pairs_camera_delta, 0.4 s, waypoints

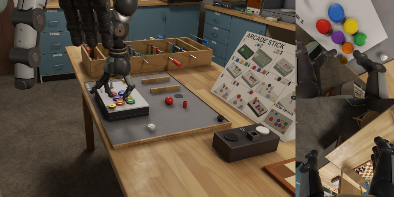R -95 -56 317, -2 90 44, 23 -42 88, 126, tips 0 -75 145, 23 74 147, 0 74 147, -23 74 147. L -106 -13 974, -4 90 44, 92 21 -34, 37, tips 0 28 145, 23 -94 137, 0 -26 146, -23 -93 137. Base. Camera 507, 2 -90 -44

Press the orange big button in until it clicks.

R: position x=+0 y=+0 z=+0 | L: position x=-15 y=-1 z=+7 rotation rx=+1.7 ry=-1.5 rz=+3.2 grip=+1 thumb thumb_x=+0 thumb_y=+1 thumb_z=+0 index index_x=+0 index_y=-9 index_z=-8 middle middle_x=+0 middle_y=+0 middle_z=+0 ring ring_x=+0 ring_y=-9 ring_z=-8 | base forward=+0 left=+0 turn_left=+0.0
